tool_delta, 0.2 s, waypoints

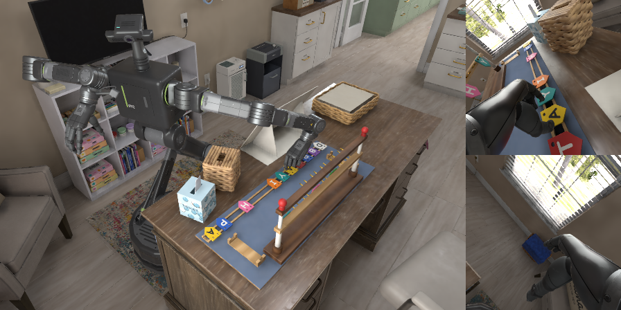R -511 689 955, 0 100 0, -43 0 -90, 96, tips 15 -12 123, 21 106 124, 4 106 125, -13 107 122, -28 104 102. L 256 1001 1190, -8 99 7, 68 0 74, 30, tips 15 -16 124, 15 -78 125, 6 -43 74, -10 -41 66, -21 -39 59. Base. Camera 1838, -1 62 78, 100 1 0

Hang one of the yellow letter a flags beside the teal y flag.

R500500500 L502507502500502500501t500500500i500501500m500499499r500500500l500500500 B500500500
